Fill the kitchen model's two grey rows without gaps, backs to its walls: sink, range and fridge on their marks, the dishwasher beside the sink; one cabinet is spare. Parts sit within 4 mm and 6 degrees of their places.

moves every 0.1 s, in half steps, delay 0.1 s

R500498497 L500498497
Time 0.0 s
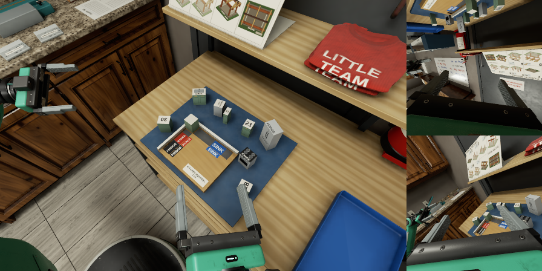C558 R503591279485507599593535511110e529667180 L411594350599508512491469595110e300650303

R500494497 L500494497
R500482497e500484500 L500480497e500482500
R500466497e499466498 L500464497e500464500
R499452496e501454502 L499450496e500454503
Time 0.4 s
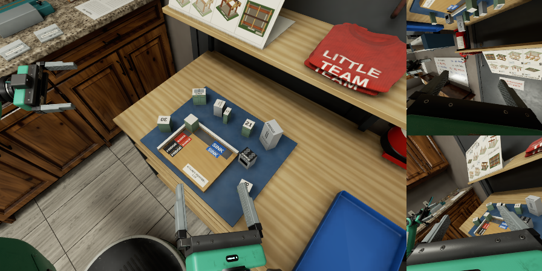C558 R503587279485507599593535511110e530663180 L412590350599508512491469595110e300647303

R499446496e506452508 L499446496e499452506
R500450497e504454507 L500450497e499452506
R500456500e501458502 L499454498e500456503
R499458498e499460498 L499458498e500458500
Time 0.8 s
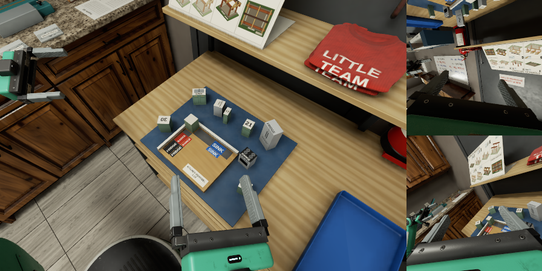C558 R503577279485507599593535511110e531653181 L411580350599508512491469595110e299637304

R500458497e499460498 L500458497e500458500
R500460497e496462495 L500460497e502460499
R500470497e490468488 L500470497e501466492
L500484497
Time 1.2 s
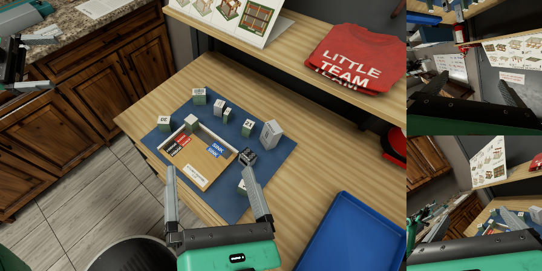C558 R503569279485507599593535511110e530644180 L411572350599508512491469595110e300628303

L499496496
hold
R500496497
hold
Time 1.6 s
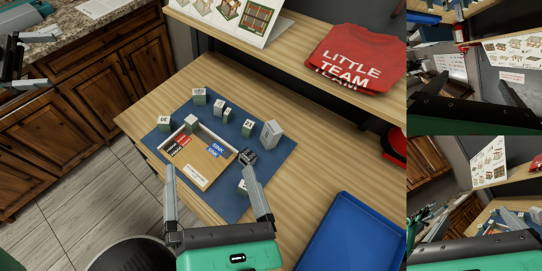C558 R503569279485507599593535511110e529644180 L411572350599508512491469595110e300628303

B501500500
B509499500
B523497500
B535496500
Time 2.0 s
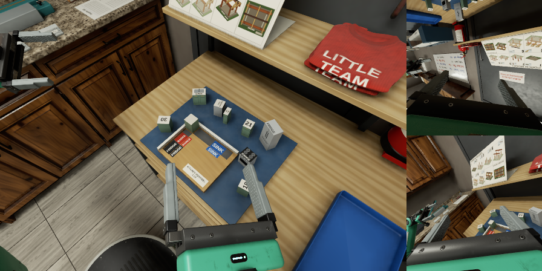C558 R505568280486507599593535511110e533644182 L413571352599507512491469595110e303628306

B536496500
B527497500
hold
hold
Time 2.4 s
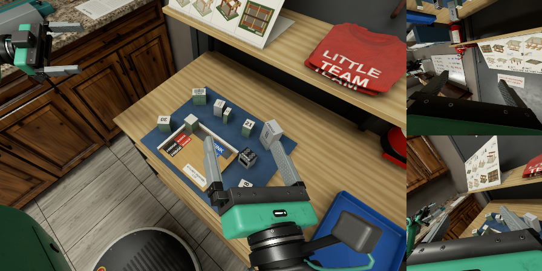C558 R516569290485507599593536511110e542644190 L425572361599508512491469595110e312628313

hold
hold
hold
hold
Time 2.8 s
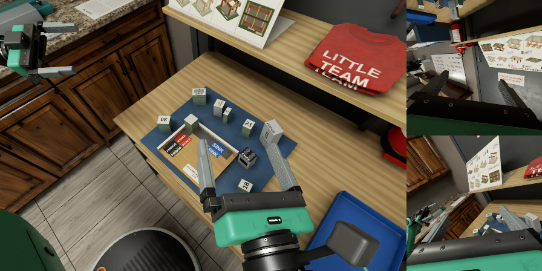C558 R515569288485507599593535511110e541644189 L423572360599508512491469595110e311628313

hold
hold
hold
hold
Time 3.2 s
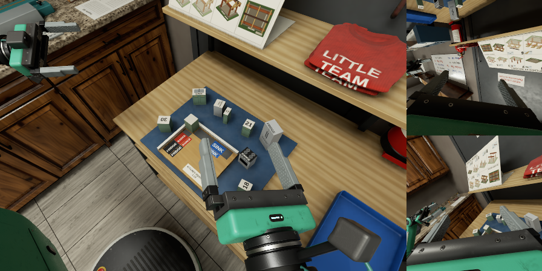C558 R515569288485507599593535511110e541644190 L423572360599508512491469595110e311628313

R509506498496496498497 L506506501498500504497
R517512496492492496492 L510512502496500508492
R527518496486490493500 L515520506494500515500
R535522495482488491492 L519528508492502519493
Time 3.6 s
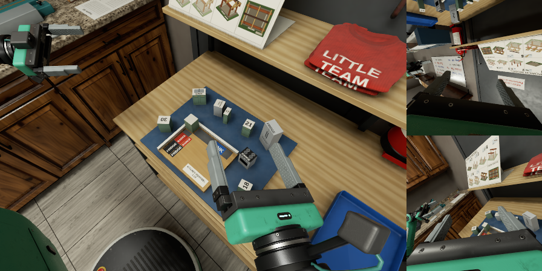C558 R518571288481513597593533514102e544641186 L425574361598514512493471595102e310624315

R543528493481484490500 L523536509492502522500
R549536491477484488492 L526542510492500525493
R551540489476484486500 L526544507492498528500
R549542488477486485492 L525546505492498528493
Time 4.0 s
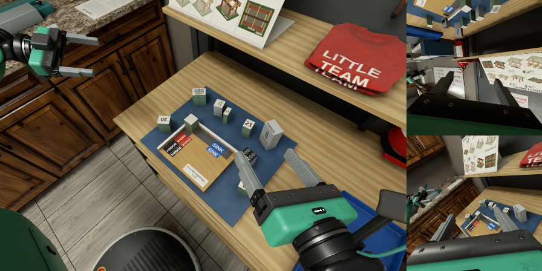C558 R528579287472531591594528519086e551633178 L430583363594532510498476597088e307613322

R550546485476486483500 L524548504492498528500
R550548485476488483492 L525550502492498528493
R551552484476488483500 L524554501493498529500
R551556484476490483492 L524556501494498528493
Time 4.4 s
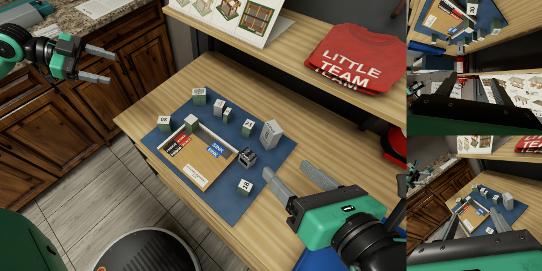C558 R537588285469547583595521524070e554628174 L435593364587549509501482598074e306602328

R551560484476490483500 L526558500494498528500
R553564485476490483496 L523560499493498529493
R553568485478490482500e507488496 L523564499493498529500
R554570484476490481500e506490498 L523568499494498528500
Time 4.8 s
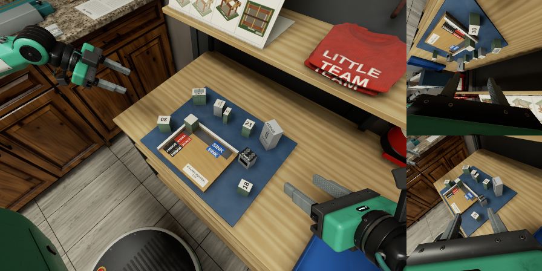C558 R550603282470566568595513529058e557623170 L441608365573568506503488599060e311578341

R551570484478492482500 L523570499496498529500
R550568485478494482500 L522568498494500528500
R541558487483494486500 L519558495493500524500e587380542
R532546489487496487500 L515550496495500519497e605362530
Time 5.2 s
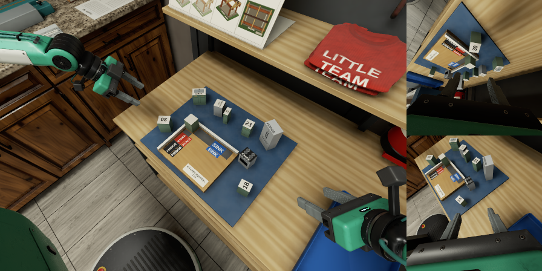C558 R561618279475579555594506533058e558621170 L446623365558582503504493600060e326550351

R528540490488496489500 L510542500498500517497e615364520
R530540489487496490500 L510546502498500520500e623396518
R532544489485496489500 L516562500496500524500e637430525
R529542491488496489500 L518570500495502525500e637462527
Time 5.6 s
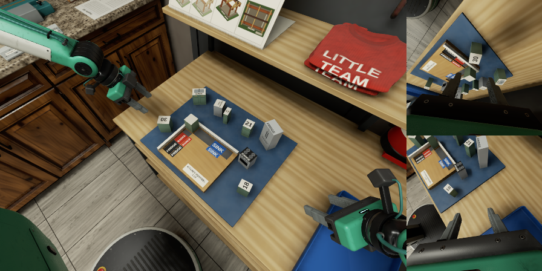C558 R567627277480586547593502535058e559620170 L449635365545589501505496600057e352527356

R523532494492498491500 L518564500496502524500e613490526
R512518495495500494500 L513550500497502518500e579508520
R503504497 L506534498497500513500e553512514
L503518497499500508500
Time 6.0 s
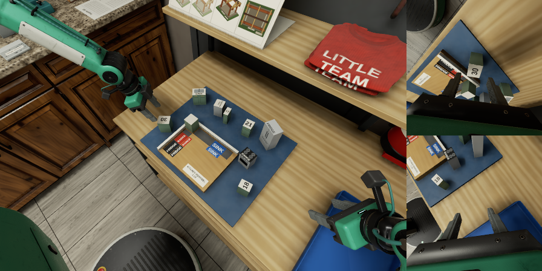C558 R571632277484589543593500536058e559620170 L452646365532595498507500600057e371527360

L500506500
L499500498
hold
hold
hold
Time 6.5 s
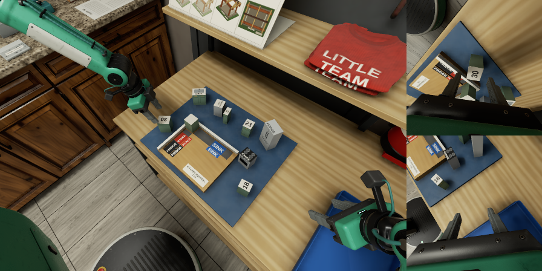C558 R571632277484589543593500536058e559620170 L453647366530595498507500600057e372527360

hold
R496496498 L497496497
hold
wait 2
L506518501500502500500
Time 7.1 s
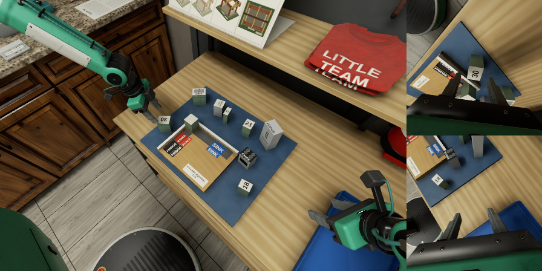C558 R571632276484589543593500536058e559620170 L452647365530595498507500600057e372526360

L511536501e547514510
L517552502e574510509
L518556500e585510505
L516550497
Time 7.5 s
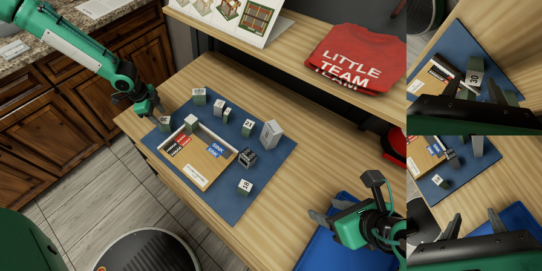C558 R571632277484589543593500536058e559620170 L456657366530595498508500600057e386529361

R499498498 L510534497
L503516497502500499500
hold
L499498498
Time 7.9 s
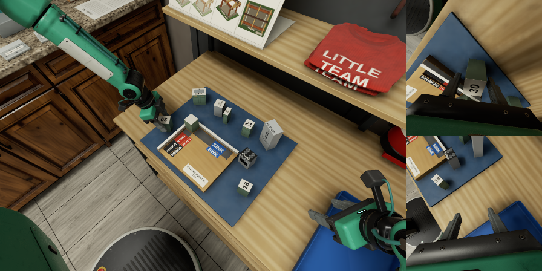C558 R571632277484589543593500536058e559620170 L457662366530595498508499600057e392530362

hold
L499500498500500500470
hold
L499498498
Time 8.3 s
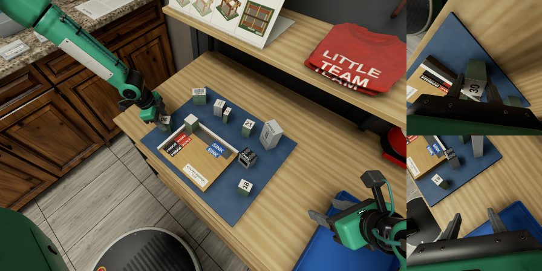C558 R571632277484589543593500536058e559620170 L458662366530595498508499600037e392530362

hold
L499494498
L499480498
L497462500
L496440498
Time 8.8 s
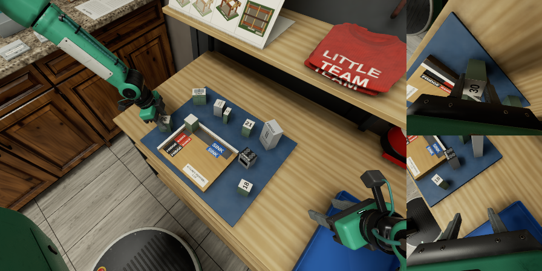C558 R571632277484589543593500536058e559620170 L458660366530595498508499600037e389528361

L493428498
L479436497499504496500
L462452495500508490500
L437466495497512484500
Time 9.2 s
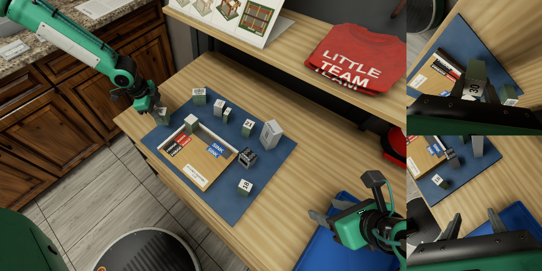C558 R571632276484589543593500536058e559620170 L455646365532595497510499600037e373524359

L417474493498514481500
L407478491497516477500
L407478491497516477500e313600455
L426482491496514483500
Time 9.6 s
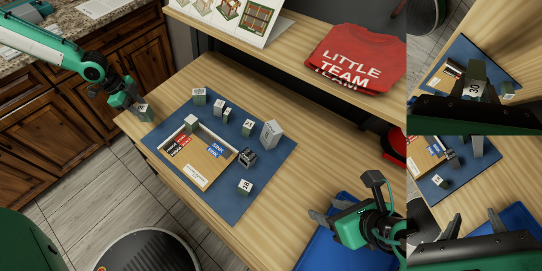C558 R571632277484589543593500536058e559620170 L437641364546589492520499598037e333540352

L446486490495514488500e406568458
L455488493498512491500e438532463
L455486493498512491500e459504466
L450484489495518488500e465492467
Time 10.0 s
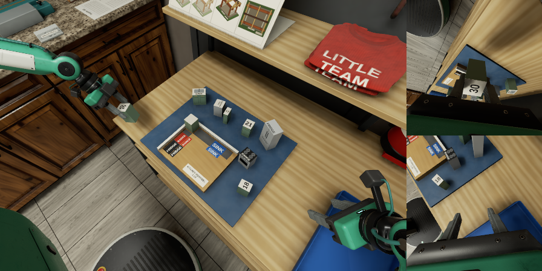C558 R571632277484589543593500536058e559620170 L426638362553583485530499596037e317549344

L446482485494526487500
L460486483497532490500
L480492482498536494500
L502496483499536498500
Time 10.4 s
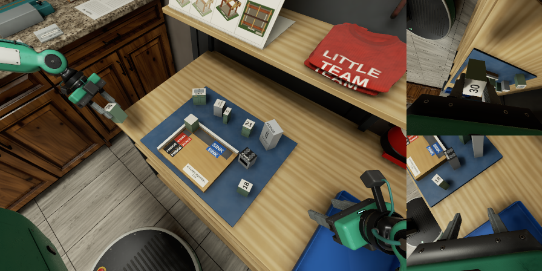C558 R570632276484589543593500536058e559620170 L417636359555578471548499588037e312550339

L516498484501536502500
L523500484503536503500
L524500485503536503500
L524500488503534503500
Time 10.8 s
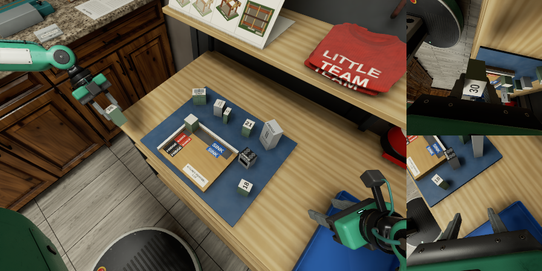C558 R571632277484589543593500536058e559620170 L421636356544579457570499572037e313576343

L527502488504532502500
L530502486504534502500
L529500484504536502500
L527500486505536503500
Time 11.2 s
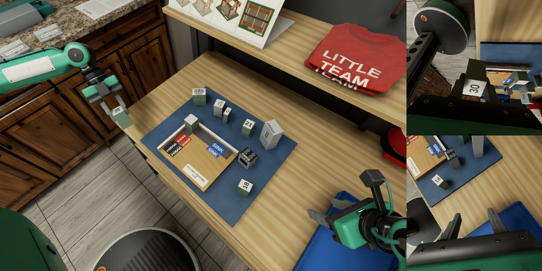C558 R571632277484589543593500536058e559620170 L426636354532580450585499552037e325601347

L528500487504534502500
L528500487504534502500
L527500488504536502500
L527500488506536501500e566522523
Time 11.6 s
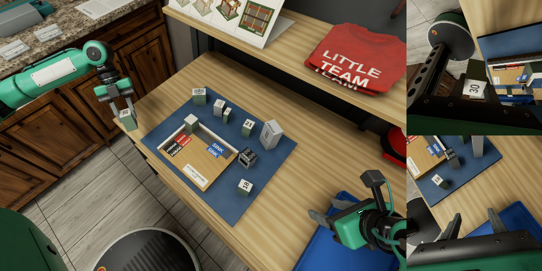C558 R571632277484589543593500536058e559620170 L433637352516583446596499528037e339611352

L527500488504534499500e560506526
L527500488504534499500e556494527
L528500490504534499500e556490527
L528500490504534499500e557488525
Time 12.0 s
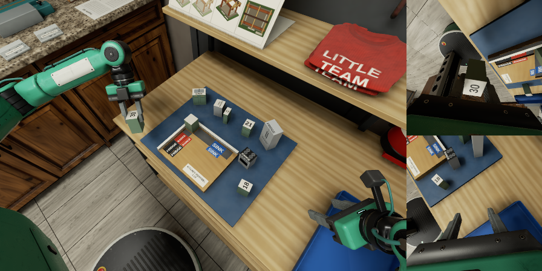C558 R571632277484589543593500536058e559620170 L439637350502584446600499502037e351611357

L528500490504534499500e555488522
L528500490504534499500e556484521
L526500491504534499500e556482521
L528500490504534499500e555480519
